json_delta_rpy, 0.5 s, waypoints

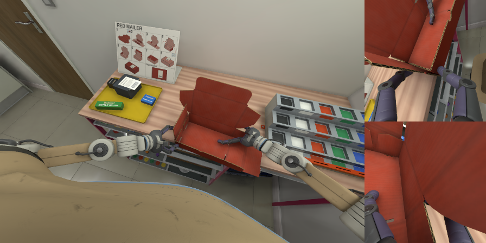R 497 -103 927, 56 76 -34, 82 -42 40, 67, tips 0 -98 130, 0 -14 122. L 340 134 944, 60 -51 -62, -80 -30 -53, 51, tips 0 34 146, 0 -34 147. Base. Head 17 57. Camera 78 22 1529, 52 16 -84, 29 -96 0

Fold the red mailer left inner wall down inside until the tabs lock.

{"right": {"position": {"x": -5.1, "y": -2.6, "z": -15.6}, "rotation": {"roll": -3.4, "pitch": -4.2, "yaw": -0.1}, "grip": 0.55, "thumb": {"thumb_x": 0.0, "thumb_y": -6.7, "thumb_z": -4.7}, "index": {"index_x": 0.0, "index_y": -4.3, "index_z": -5.2}}, "left": {"position": {"x": 1.1, "y": -0.4, "z": 0.3}, "rotation": {"roll": -0.1, "pitch": -0.1, "yaw": 0.1}, "grip": 0.38, "thumb": {"thumb_x": 0.0, "thumb_y": -2.9, "thumb_z": 0.0}, "index": {"index_x": 0.0, "index_y": 1.0, "index_z": 0.0}}, "base": {"forward": -0.1, "left": 0.0, "turn_left": 0.0}}
